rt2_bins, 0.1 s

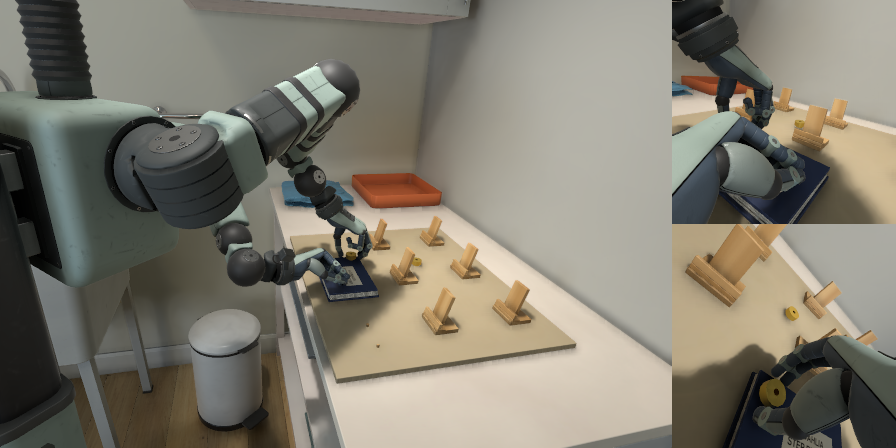R 517 -190 49, 1 0 -100, 50 -86 0, 32, tips 12 17 104, 20 62 106, 5 62 105, -8 34 55. L 397 -243 57, 34 -82 -46, -94 -25 -23, 0, tips 12 -33 104, 18 -40 105, 3 -41 105, -10 -42 102. Base. Camera -233 -599 472, 79 48 -38, 53 -85 4

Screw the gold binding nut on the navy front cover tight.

0 128 128 128 128 128 128 152 128 128 128 128 128 128 128 128 128 128 128 128 128 128 128 128 128 128 255 128 128 128 128 128 128 128 128 128 128 128 128 128 128 128
